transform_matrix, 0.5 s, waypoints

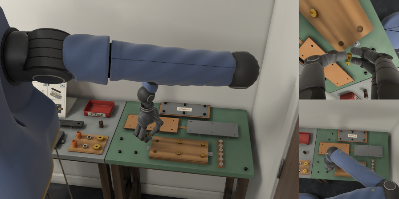R 454 -483 878, 10 -3 -99, -65 75 -9, 9, tips 0 -17 158, 15 12 159, -15 16 160. Base. Camera -704 -554 1909, 82 5 -57, 4 -100 -3
matrix: -0.752 -0.652 0.103 0.454 -0.657 0.753 -0.032 -0.483 -0.056 -0.092 -0.994 0.878; gripper: 0.009; thumb: 0.000 -0.017 0.158; index: 0.015 0.012 0.159; middle: -0.015 0.016 0.160
base: 0.000 0.000 0.000

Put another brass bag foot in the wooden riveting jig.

matrix: -0.783 -0.615 0.095 0.381 -0.620 0.784 -0.029 -0.506 -0.057 -0.081 -0.995 0.878; gripper: 0.000; thumb: 0.000 -0.015 0.157; index: 0.015 0.013 0.159; middle: -0.015 0.013 0.159
base: 0.000 0.001 0.000
